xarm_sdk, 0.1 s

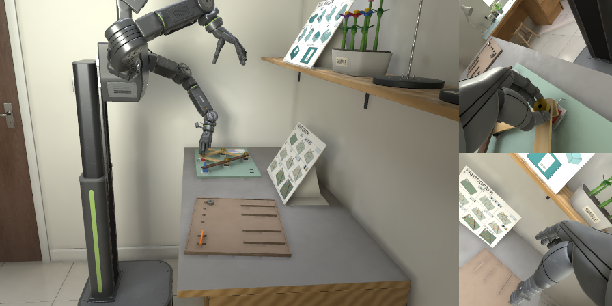R 450 -331 581, 0 0 -100, 100 0 0, 81, tips 13 -10 103, 18 89 104, 3 90 105, -11 90 102, -24 88 86. L 394 258 60, 0 -1 -100, 31 95 -1, 15, tips 16 -25 104, 19 -55 106, 5 -51 104, -9 -36 47, -18 -35 43. Base. Camera 304 -1621 657, 12 95 -30, 99 -11 3
right.set_servo_cartesian([450.1, -331.1, 580.6, -179.9, 0.0, 90.0])
right.set_gripper_position(850)
right.move_thumb(12.6, -10.4, 103.3)
right.move_index(17.7, 89.0, 104.3)
right.move_middle(3.3, 89.6, 105.3)
right.move_ring(-10.5, 89.9, 102.2)
right.move_little(-23.7, 87.8, 85.8)
left.set_servo_cartesian([393.8, 258.3, 60.4, -179.6, 0.1, 161.7])
left.set_gripper_position(163)
left.move_thumb(16.0, -25.1, 104.2)
left.move_index(19.2, -55.0, 105.6)
left.move_middle(5.2, -51.3, 104.4)
left.move_ring(-8.5, -35.8, 47.3)
left.move_little(-18.2, -34.9, 42.8)
base.move(0.0, 0.0, 0.0)

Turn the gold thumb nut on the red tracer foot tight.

right.set_servo_cartesian([449.9, -331.0, 580.6, -179.9, 0.0, 90.0])
left.set_servo_cartesian([393.3, 258.7, 59.7, -180.3, 0.0, 153.7])
left.set_gripper_position(3)
left.move_thumb(12.0, -51.0, 93.2)
left.move_index(17.6, -40.1, 100.4)
left.move_middle(4.9, -42.0, 100.3)
left.move_ring(-9.0, -35.3, 46.9)
left.move_little(-17.9, -34.9, 42.7)
base.move(0.0, 0.1, 0.0)
